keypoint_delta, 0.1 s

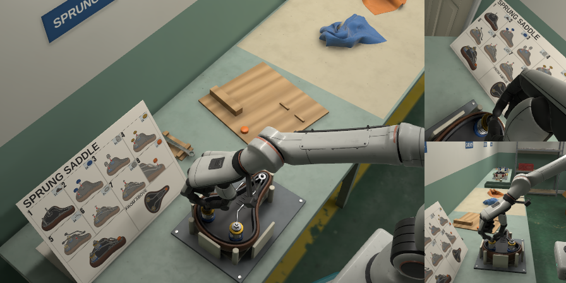R -18 1138 718, -3 100 1, -96 -3 27, 0, tips 25 50 155, 26 81 158, 9 63 106, -14 58 94, -30 56 85. Base. Camera 1256, 0 77 63, 100 1 0

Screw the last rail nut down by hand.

R500500500507501498493500502t500495500i500504500m500500500r500500499l501500499 B500500500
